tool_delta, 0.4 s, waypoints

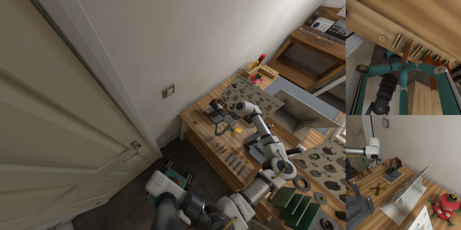R 343 880 291, -34 89 -31, 62 -4 -78, 0, tips 0 -7 199, 4 3 199, -4 3 199. Base. Camera 995, 0 88 47, 100 1 0

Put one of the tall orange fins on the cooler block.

R486501473500500500515t500516494i483488491m517486491
